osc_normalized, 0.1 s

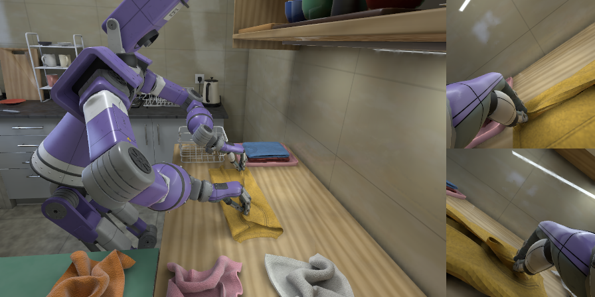R 449 -236 38, 56 2 -83, 83 4 56, 0, tips 15 40 125, 21 52 126, 5 50 126, -12 47 122. L 506 62 27, 33 1 -94, -94 -4 -34, 0, tips 15 -40 125, 19 -54 126, 4 -49 127, -12 -47 122. Base. Camera 268 -909 528, 15 91 -38, 99 -15 4

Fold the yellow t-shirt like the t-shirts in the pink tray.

[-0.004, -0.001, -0.010, -0.003, -0.011, 0.000, 1.00, 0.000, 0.000, 0.000, 0.000, 0.000, 0.000, 0.000, 0.000, 0.000, 0.000, 0.000, 0.000, 0.000, 0.000, 0.000, 0.000, 0.000, 0.000, 1.00, 0.000, 0.000, 0.000, 0.000, 0.000, 0.000, 0.000, 0.000, 0.000, 0.000, 0.000, 0.000, 0.000, 0.000, 0.000]
